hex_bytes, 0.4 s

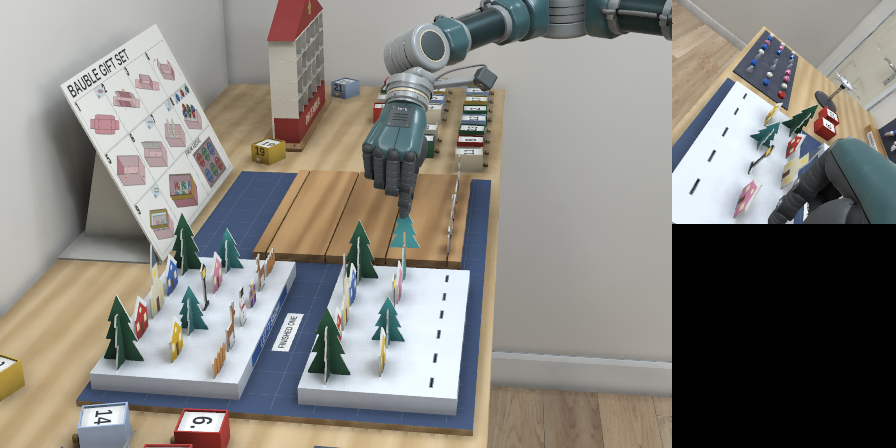R 79 518 1270, -6 99 -12, -28 -13 -95, 0, tips 16 39 124, 17 51 125, 7 45 63, -10 43 56, -22 42 51. Base. Camera 654, -1 39 92, 100 2 0

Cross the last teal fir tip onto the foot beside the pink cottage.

7FD7E68BA7FC80E7A2FF6800800800800800800800800800800800800800800800800800800
